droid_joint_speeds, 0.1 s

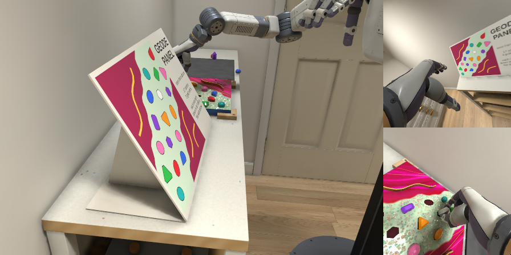R joints -15 58 18 106 37 -66 39, 464 -549 911, 3 -1 -100, 86 -50 3, 5, tips 15 33 124, 16 61 126, 7 45 62, -10 43 56, -22 41 51. L joints 125 17 -97 143 -113 99 -54, 382 22 1162, 34 0 -94, -94 -2 -34, 96, tips 15 12 123, 21 -106 124, 4 -106 125, -13 -107 122, -28 -104 102. Torso joints 740. Base. Camera 832 470 1257, -34 -82 -45, -93 37 2

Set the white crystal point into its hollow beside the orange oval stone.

[0.03, -0.03, -0.06, -0.05, -0.04, 0.05, -0.01, 1.00, 0.000, 0.000, 0.000, 0.000, 0.000, 0.000, 0.000, 0.000, 0.000, 0.000, 0.000, 0.000, 0.000, 0.000, 0.000, 0.00, 0.00, 0.00, 0.00, 0.00, 0.00, 0.00, 0.00, 0.000, 0.000, 0.000, 0.000, 0.000, 0.000, 0.000, 0.000, 0.000, 0.000, 0.000, 0.000, 0.000, 0.000, 0.000, 0.000, 0.000, 0.000, 0.00]
